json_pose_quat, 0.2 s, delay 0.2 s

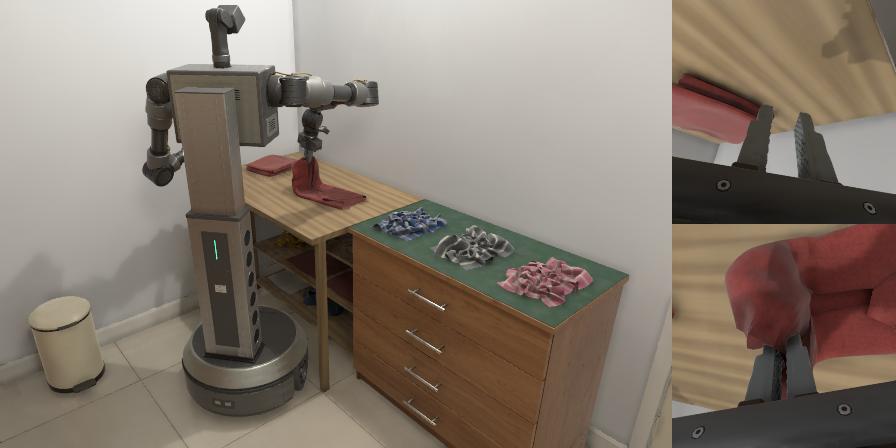R 453 -199 935, 21 19 -96, -45 -85 -27, 7. L 479 204 896, 59 1 -81, -1 100 0, 22. Base. Camera -1811 -829 1670, 89 20 -41, 21 -98 -2
{"right": {"position": [0.453, -0.199, 0.935], "rotation": [0.120, -0.959, 0.245, -0.077], "gripper": 0.007}, "left": {"position": [0.479, 0.204, 0.896], "rotation": [0.310, -0.003, 0.951, 0.002], "gripper": 0.022}, "base": [0.000, 0.000, 0.000]}

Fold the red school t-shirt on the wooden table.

{"right": {"position": [0.426, -0.251, 0.942], "rotation": [0.158, -0.952, 0.244, -0.093], "gripper": 0.008}}
